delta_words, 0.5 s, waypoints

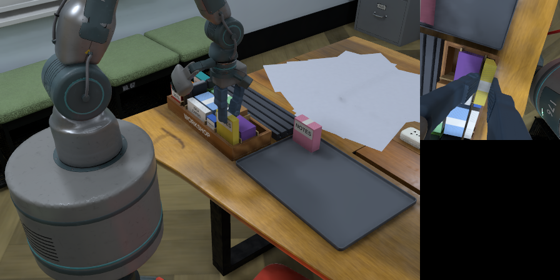R 17 678 1064, -1 100 0, -83 -1 -56, 20. Base. Camera 1556, -2 58 82, 100 3 0

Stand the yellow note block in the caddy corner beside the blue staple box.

R down 14 near 1 close 4 B500500500
